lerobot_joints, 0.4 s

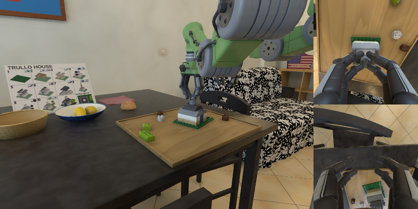R joints 19 -15 76 50 123 143 -75, 477 -338 152, 0 0 -100, -100 2 0, 45, tips 18 -31 147, 18 30 147, -18 30 147, -18 -30 146. L joints -32 -16 65 65 118 151 -15, 420 -15 136, 0 0 -100, 96 26 0, 4, tips 19 8 147, 18 -12 147, -18 -12 147, -18 11 147. Torso joints 696. Base. Camera -137 541 303, 80 -54 -26, -56 -83 -1
{"right_j1.pos": 19.4, "right_j2.pos": -15.2, "right_j3.pos": 76.4, "right_j4.pos": 49.5, "right_j5.pos": 123.2, "right_j6.pos": 143.4, "right_j7.pos": -74.9, "right_grip.pos": 36, "right_thumb_x.pos": 18.4, "right_thumb_y.pos": -30.5, "right_thumb_z.pos": 147.0, "right_index_x.pos": 18.4, "right_index_y.pos": 30.4, "right_index_z.pos": 146.6, "right_middle_x.pos": -18.4, "right_middle_y.pos": 30.4, "right_middle_z.pos": 146.8, "right_ring_x.pos": -18.4, "right_ring_y.pos": -30.3, "right_ring_z.pos": 146.3, "left_j1.pos": -32.0, "left_j2.pos": -15.6, "left_j3.pos": 64.7, "left_j4.pos": 64.7, "left_j5.pos": 117.6, "left_j6.pos": 150.6, "left_j7.pos": -15.1, "left_grip.pos": 3, "left_thumb_x.pos": 18.6, "left_thumb_y.pos": 7.9, "left_thumb_z.pos": 146.6, "left_index_x.pos": 18.4, "left_index_y.pos": -11.7, "left_index_z.pos": 147.3, "left_middle_x.pos": -18.4, "left_middle_y.pos": -11.8, "left_middle_z.pos": 147.2, "left_ring_x.pos": -18.4, "left_ring_y.pos": 11.5, "left_ring_z.pos": 147.0, "t1.pos": 696.1, "forward.pos": 0.0, "left.pos": 0.0, "turn_left.pos": 0.0}

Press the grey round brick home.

{"right_j1.pos": 19.4, "right_j2.pos": -15.2, "right_j3.pos": 76.4, "right_j4.pos": 49.5, "right_j5.pos": 123.2, "right_j6.pos": 143.4, "right_j7.pos": -74.9, "right_grip.pos": 36, "right_thumb_x.pos": 18.4, "right_thumb_y.pos": -30.1, "right_thumb_z.pos": 146.9, "right_index_x.pos": 18.4, "right_index_y.pos": 30.1, "right_index_z.pos": 146.5, "right_middle_x.pos": -18.4, "right_middle_y.pos": 30.0, "right_middle_z.pos": 146.7, "right_ring_x.pos": -18.4, "right_ring_y.pos": -30.0, "right_ring_z.pos": 146.3, "left_j1.pos": -32.0, "left_j2.pos": -15.5, "left_j3.pos": 64.2, "left_j4.pos": 64.9, "left_j5.pos": 118.0, "left_j6.pos": 150.1, "left_j7.pos": -15.2, "left_grip.pos": 0, "left_thumb_x.pos": 18.6, "left_thumb_y.pos": 7.6, "left_thumb_z.pos": 146.3, "left_index_x.pos": 18.4, "left_index_y.pos": -8.0, "left_index_z.pos": 146.5, "left_middle_x.pos": -18.4, "left_middle_y.pos": -7.8, "left_middle_z.pos": 146.4, "left_ring_x.pos": -18.4, "left_ring_y.pos": 7.9, "left_ring_z.pos": 146.2, "t1.pos": 696.1, "forward.pos": 0.0, "left.pos": 0.0, "turn_left.pos": 0.0}
